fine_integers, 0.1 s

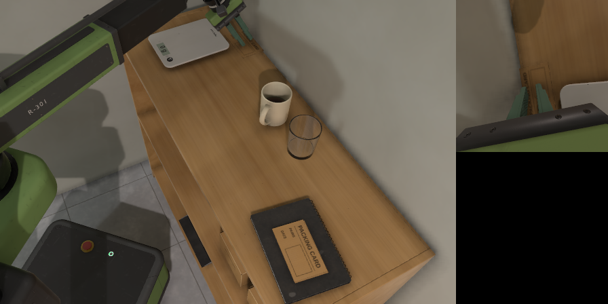R 796 -366 23, 18 -48 -86, -66 58 -47, 19. Camera -230 -634 859, 56 18 -81, 30 -95 1
79606,-36610,2349,11508,-27746,8331,1949

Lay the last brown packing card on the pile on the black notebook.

77303,-38822,2249,11408,-27472,8065,1995
